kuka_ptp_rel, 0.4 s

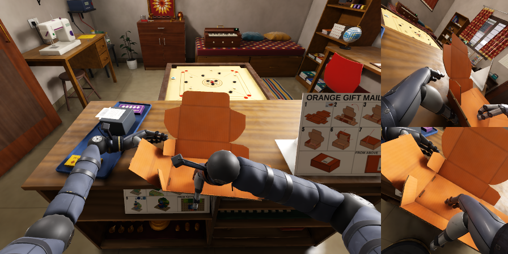R joints 51 28 -66 120 38 -94 85, 434 -17 34, -21 23 -95, 97 -5 -23, 96, tips 15 -12 123, 22 106 124, 4 107 125, -13 107 121, -28 104 102. L joints 38 19 -12 54 100 -75 -5, 620 129 52, -33 -91 -25, -94 34 0, 96, tips 14 13 123, 21 -104 125, 4 -106 126, -12 -107 122, -28 -103 103. Torso joints 614. Base. Head 0 40. Camera 132 0 555, 77 0 -64, 0 -100 0

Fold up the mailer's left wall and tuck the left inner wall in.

R: PTP_REL {A1 0.58, A2 1.44, A3 0.24, A4 -0.42, A5 2.97, A6 2.41, A7 -5.70}
R: GRIP(95.6)
R: SET_middle({middle_x -0.2, middle_y -1.5, middle_z 0.5})
L: PTP_REL {A1 2.01, A2 -3.30, A3 -2.70, A4 -0.82, A5 -0.88, A6 -2.27, A7 3.66}
L: GRIP(95.9)
L: SET_thumb({thumb_x 1.1, thumb_y -0.6, thumb_z 0.1})
